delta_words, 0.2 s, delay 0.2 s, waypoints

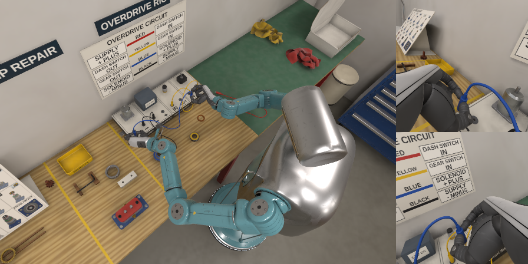R 33 948 714, -87 48 8, 3 -11 99, 2, tips 18 34 107, 18 58 108, 7 45 63. L -229 1037 546, -33 56 76, 93 3 38, 2, tips 17 -35 106, 18 -58 108, 7 -45 62. Base. Camera 1141, 7 88 48, 100 -8 0

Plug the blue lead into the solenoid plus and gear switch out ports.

R away 1 tipaway 0 close 1t500506498i501493496m500500500 L away 4 close 2t500493496i501506496m500500500
